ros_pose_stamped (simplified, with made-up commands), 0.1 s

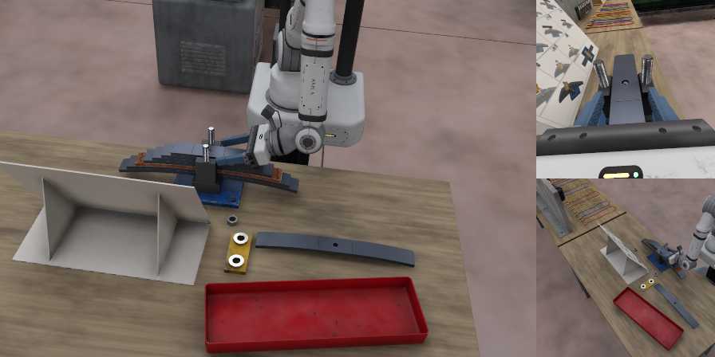R 413 -154 123, -1 -93 -36, -100 1 -1, 66. Base. Camera 1531 17 1059, -74 -4 -67, -10 99 6
pose: {position: {x: 0.4134, y: -0.1540, z: 0.1230}, orientation: {x: 0.577, y: -0.587, z: 0.400, w: 0.402}}
gripper: {position: 0.0657}
base: {forward: 0.0000, left: 0.0000, turn_left: 0.000}

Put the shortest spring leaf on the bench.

pose: {position: {x: 0.4135, y: -0.1539, z: 0.1228}, orientation: {x: 0.577, y: -0.587, z: 0.400, w: 0.402}}
gripper: {position: 0.0257}
base: {forward: 0.0001, left: 0.0000, turn_left: 0.000}
